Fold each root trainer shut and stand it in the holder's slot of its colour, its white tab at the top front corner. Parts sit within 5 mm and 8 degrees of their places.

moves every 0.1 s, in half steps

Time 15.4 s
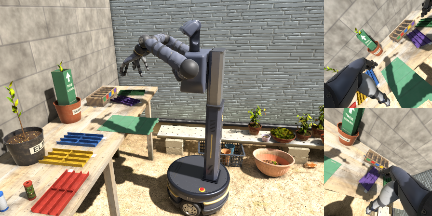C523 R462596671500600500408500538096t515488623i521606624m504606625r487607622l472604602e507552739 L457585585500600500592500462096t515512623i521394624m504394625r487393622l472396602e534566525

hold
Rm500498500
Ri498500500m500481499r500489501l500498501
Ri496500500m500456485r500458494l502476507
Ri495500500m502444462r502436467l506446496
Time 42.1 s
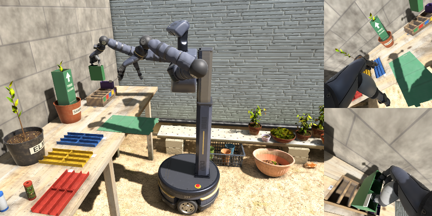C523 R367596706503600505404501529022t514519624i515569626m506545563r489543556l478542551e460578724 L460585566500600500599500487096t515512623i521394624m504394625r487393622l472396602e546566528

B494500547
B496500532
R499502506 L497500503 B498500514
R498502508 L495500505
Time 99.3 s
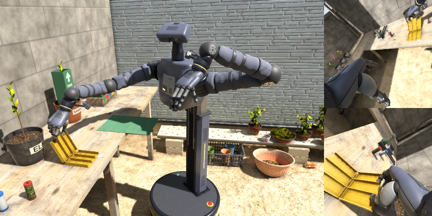C523 R371639502466594508478500402023t515518624i515570625m507543571r490541563l479539557e417605597 L523585462500600500585500553096t515512623i521394624m504394625r487393622l472396602e616566490

R556490488513500559500
R556496488513500559500
R555500486513500560500
R554506488513500560500
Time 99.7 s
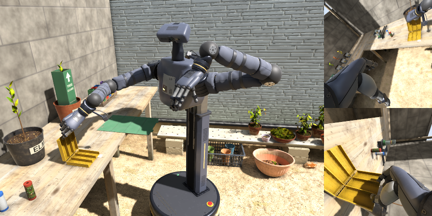C523 R381637500429569516478500402023t515518624i515570625m507543571r490541563l479539557e417607596 L523585462500600500585500553096t515512623i521394624m504394625r487393622l472396602e616566490

R556510488512500556500
R565516486506500534500
R574524484
R578536483e526518467
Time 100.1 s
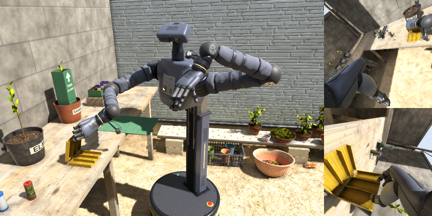C523 R394640497414547519478499402023t515518624i515570625m507543571r490541563l479539557e422611589 L523585462500600500585500553096t515512623i521394624m504394625r487393622l472396602e616566489

R573550486501500496500
R547562491
R519566496
R493568503500500498500
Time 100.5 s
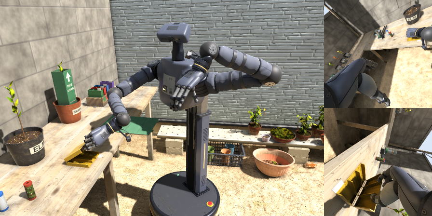C523 R405652495415549519478500402023t515518624i515570625m507543571r490541563l479539557e427617585 L523585462500600500585500553096t515512623i521394624m504394625r487393622l472396602e616566490

R478566505
R478562505499500498500
R487550503499500498500
R487508503e495496503
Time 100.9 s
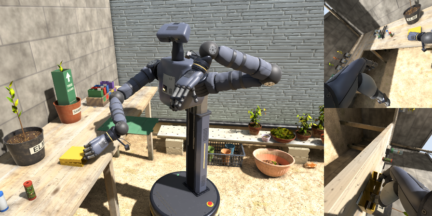C523 R402664495415550519478500402023t515518624i515570625m507543571r490541563l479539557e429623586 L523585462500600500585500553096t515512623i521394624m504394625r487393622l472396602e616566490

R483462504500500498500
R472438506498500491500
R465438508495500485500
R456440510495500478500
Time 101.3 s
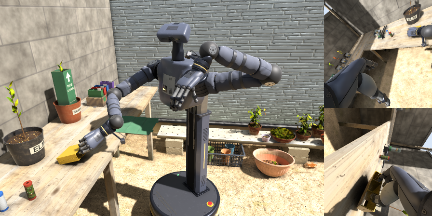C523 R396655497418555518478499402023t515518624i515570625m507543571r490541563l479539557e424617589 L523585462500600500585500553096t515512623i521394624m504394625r487393622l472396602e616566490

R456450510495500476500
R472468506497500485500
R489488502
hold
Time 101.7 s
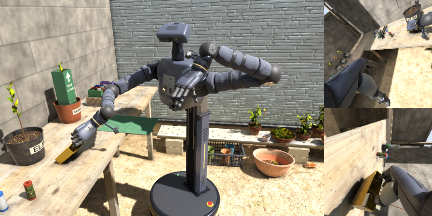C523 R390648498425564517478500402023t515518624i515570625m507543571r490541563l479539557e421613593 L523585462500600500585500553096t515512623i521394624m504394625r487393622l472396602e616566490

hold
R487492503497500487500t500505499i501497499m500500499r500500499
R474484506494500472500t500506499i501495499m500500498r500500498l500501499
R463478510494500466500t500507499m500500497r500500497l500501498
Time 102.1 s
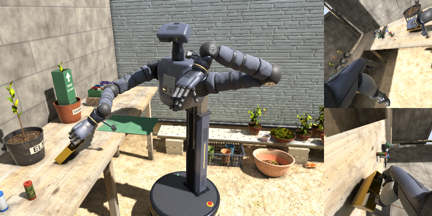C523 R388647498432571515478500402023t515519624i515570625m507544570r490541562l479540556e420612595 L523585462500600500585500553096t515512623i521394624m504394625r487393622l472396602e616566490

R468474515492502465500i500494499m500500497e482478523
R490454545491508477500i500493499m500500497r500501497l500501498e473478543
R512436579492514490500t500507500m500501498l500501498
R521436605493520494500m500501498
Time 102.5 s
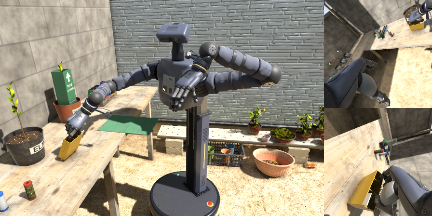C523 R385641505445583513474498403022t515519624i515570625m507544566r490542559l478541554e415608604 L523585462500600500585500553096t515512623i521394624m504394625r487393622l472396602e616567489

R515444619491524494500t500509499i501492498m500501498r500501498l500500498
R510454624491524494500
R508460625493524494500m500500498r499501498l500500498
R508462625493524494500e490484594
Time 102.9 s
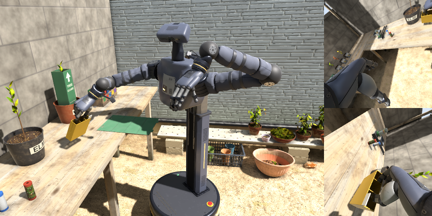C523 R389628533452586516457493410022t515520624i515570625m507545564r490543557l478541552e410607624 L523585462500600500585500553096t515512623i521394624m504394625r487393622l472396602e616567489

R508464625493526494500
R505464627493526494500
R503468628494524492500
R503468628493524494500
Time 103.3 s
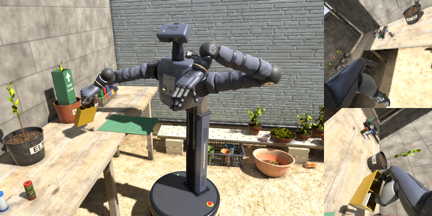C523 R391621560458589518442489419022t515520624i515570625m507545563r489543556l478541551e411604646 L523585462500600500585500553096t515512623i521394624m504394625r487393622l472396602e616567489

R502468630493524494500
R501470630493524494500
R501470630493526494500e549464616
R501472630493526494500e563456617
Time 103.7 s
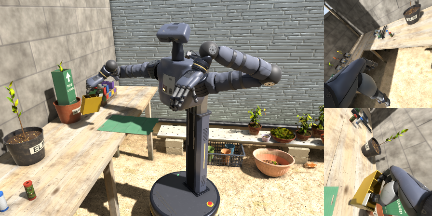C523 R392614587465592519428487431022t515520624i515570625m507545563r489543556l478541551e420599671 L523585462500600500585500553096t515512623i521394624m504394625r487393622l472396602e616567489

R501472630494524492500e579452619
R499472627492522492500e598446617
R497472627491524494500
R497474629493524494500
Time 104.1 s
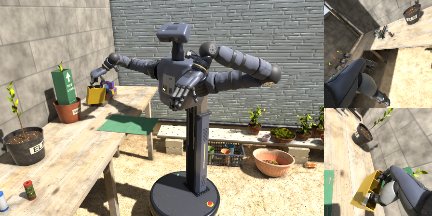C523 R393609614473594519417487446022t515520624i515570625m507545563r489543556l478541551e440587695 L523585462500600500585500553096t515512623i521394624m504394625r487393622l472396602e616566489

R497474629493524494500
R497476629493524494500e632450560
R494476630493524494500e621468543
R492478630491524494500e610480530
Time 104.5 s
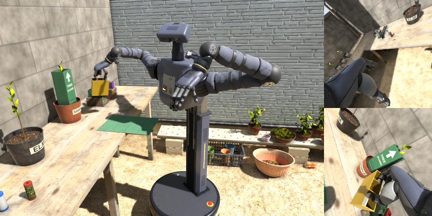C523 R393604638479596518409488459022t515520624i515570625m507545563r489543556l478541551e468577708 L523585462500600500585500553096t515512623i521394624m504394625r487393622l472396602e616566490

R492480630491524494500e598488521
R490480629493524494500e579492512
R488480629493524494500e560500508
R486482628493522496500
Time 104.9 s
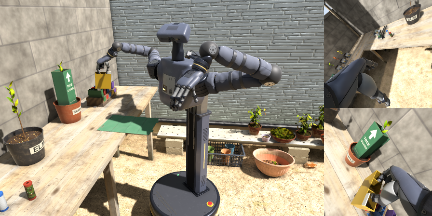C523 R391599669487598514403490479022t515520624i515570625m507545563r489543556l478541551e486575711 L523585462500600500585500553096t515512623i521394624m504394625r487393622l472396602e616566489

R486484630493522496500
R484484630493524494500
R482486629493524494500
R477490626493524494500
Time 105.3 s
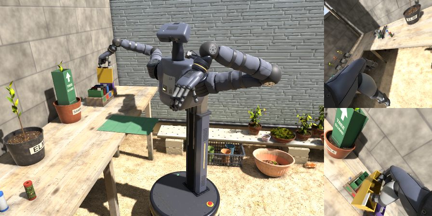C523 R388596697493599509400493496022t515520624i515570625m507545563r489543556l478541551e490575711 L523585462500600500585500553096t515512623i521394624m504394625r487393622l472396602e616566490

R472494627493524494500
R465498625493524494500
R456504619493522494500
R445516596495518497500
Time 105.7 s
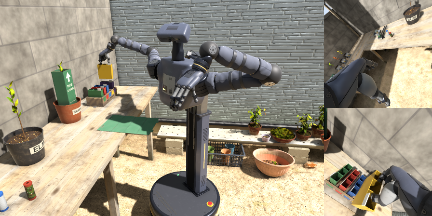C523 R382596724498600503401498514022t515520624i515570625m507545563r489543556l478541551e481574711 L523585462500600500585500553096t515512623i521394624m504394625r487393622l472396602e616566490

R439524568497514497500
R457518533
R484508508502504500500
hold
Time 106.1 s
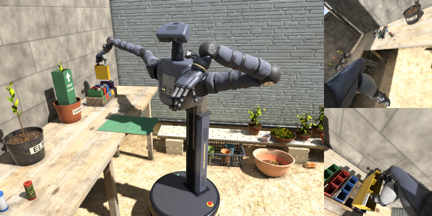C523 R374600734500600501402500520022t515520624i515570625m507545563r489543556l478541551e471576709 L522585462500600500585500553096t515512623i521394624m504394625r487393622l472396602e616566490

hold
R500498498
hold
R497502497
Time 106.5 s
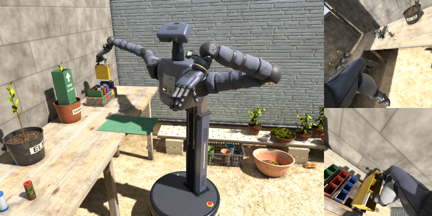C523 R374599733499600502402499521022t515520624i515570625m507545563r489543556l478541551e471575709 L523585462500600500585500553096t515512623i521394624m504394625r487393622l472396602e616566490

R497500497
hold
hold
hold
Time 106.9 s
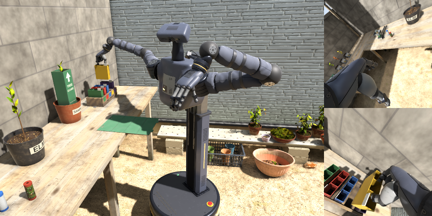C523 R374599733499600502402499521022t515520624i515570625m507545563r489543556l478541551e471576709 L523585462500600500585500553096t515512623i521394624m504394625r487393622l472396602e616566489

R500502500497498497500
R500510498493498496500
R500534498
R500556500498500500500
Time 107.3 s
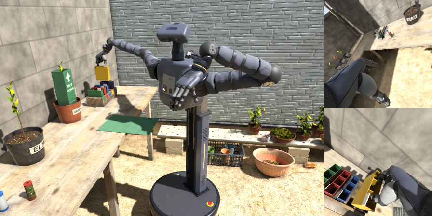C523 R374603733501600499402501520022t515520624i515570625m507545563r489543556l478541551e470576709 L523585462500600500585500553096t515512623i521394624m504394625r487393622l472396602e616566489

R502568500
R501570502
R500570500
R500568498
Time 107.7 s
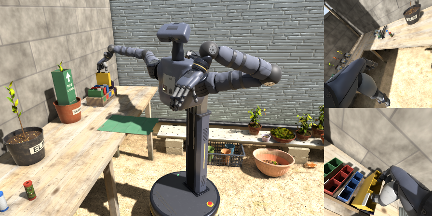C523 R374618733501600499402501520022t515520624i515570625m507545563r489543556l478541551e473579710 L523585462500600500585500553096t515512623i521394624m504394625r487393622l472396602e616566489

R500556498
R500544500
R500544500
R500550500
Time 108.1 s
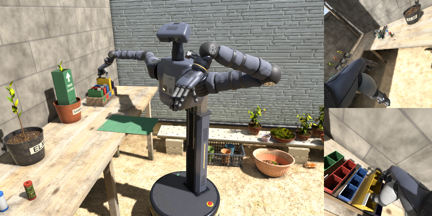C523 R374629733501600499402501520022t515520624i515570625m507545563r489543556l478541551e474581710 L523585462500600500585500553096t515512623i521394624m504394625r487393622l472396602e616566489

R500552500
R500546500
R500534500
R500522500
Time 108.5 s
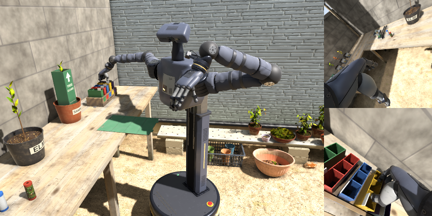C523 R374639733501600499402501520022t515520624i515570625m507545563r489543556l478541551e474582710 L523585462500600500585500553096t515512623i521394624m504394625r487393622l472396602e616566489

R500512500
hold
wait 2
R500500500t500506499i501494499
R500496500t500502500i500498500
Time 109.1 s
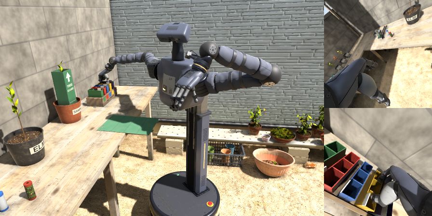C523 R374640733501600499402501520022t515520624i515570625m507545563r489543556l478541551e473582710 L523585462500600500585500553096t515512623i521394624m504394625r487393622l472396602e616566490

R500492500t500499500i500501500
R500484500t500498500i500502500
R502468500t500497500i500503500
R506452499t500496500i500504500
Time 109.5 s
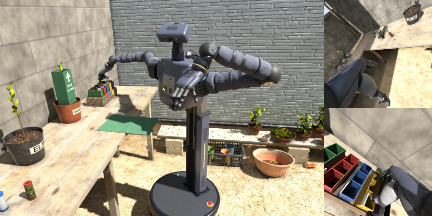C523 R374636733501600498402501520026t515518624i515572625m507545563r489543556l478541551e474582710 L523585462500600500585500553096t515512623i521394624m504394625r487393622l472396602e616566490

R528434494501500506500t500495500i500508500m500499505r500500502l500500503
R556420488501500513500m500500506r501497504l500499503e582486511
R584424485503500515500t500498500m500500507r500499505l501498506e609488509
R599436482503500515500m500500506r500499503l501499504
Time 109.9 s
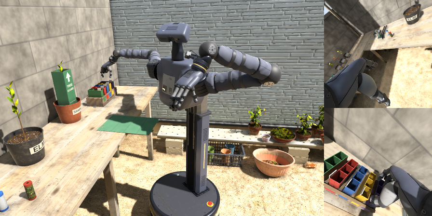C523 R384621731494600500402494520034t515513624i515580625m507544569r490541560l478540554e489579712 L523585462500600500585500553096t515512623i521394624m504394625r487393622l472396602e616566489

R605450481503500515500m500499505r500498504l500500503
R603458481501500515500r500498504l500500502
R593468481501500513500
R577476485500498510500e581530480
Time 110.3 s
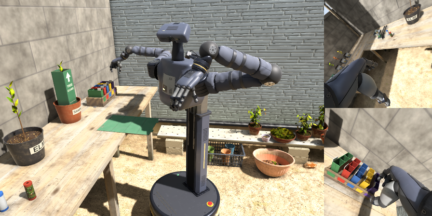C523 R405612727483598503404483520034t515513624i515580625m507543574r490539565l478540558e515579708 L523585462500600500585500553096t515512623i521394624m504394625r487393622l472396602e616566489

R545488492r500501501l501500501e546532488
Rr500501501e513516497
R498502500
Rl500499501
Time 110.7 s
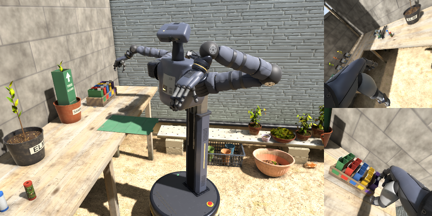C523 R411610725480598502404480519034t515513624i515580625m507543574r490540566l479540559e520583706 L523585462500600500585500553096t515512623i521394624m504394625r487393622l472396602e616566489

hold
hold
R502500500e502510500
R503500503e502516500
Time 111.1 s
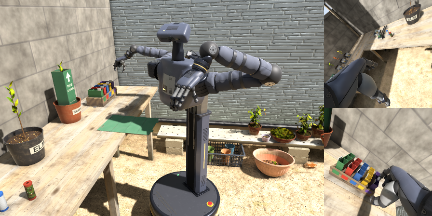C523 R411610725481598502404481519034t515513624i515580625m507543574r490540566l478539560e520583707 L523585462500600500585500553096t515512623i521394624m504394625r487393622l472396602e616566490

Re500508500
hold
hold
R500498498
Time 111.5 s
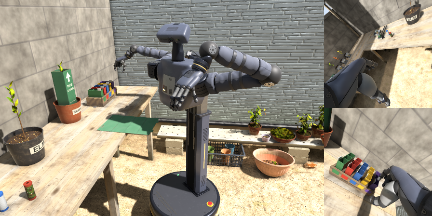C523 R411610726481598502404481519034t515513624i515580625m507543574r490540566l478539560e520584707 L523585462500600500585500553096t515512623i521394624m504394625r487393622l472396602e616567489

hold
hold
hold
hold
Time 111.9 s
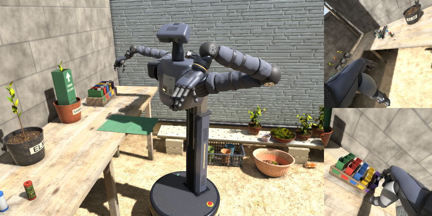C523 R411610726481598502404481519034t515513624i515580625m507543574r490540566l478539560e520584707 L523585462500600500585500553096t515512623i521394624m504394625r487393622l472396602e616567489

hold
hold
hold
hold
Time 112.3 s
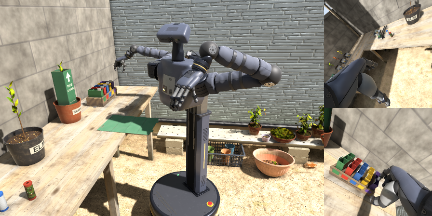C523 R411610726481598502404481519034t515513624i515580625m507543574r490540566l478539560e520584707 L523585462500600500585500553096t515512623i521394624m504394625r487393622l472396602e616567489

done
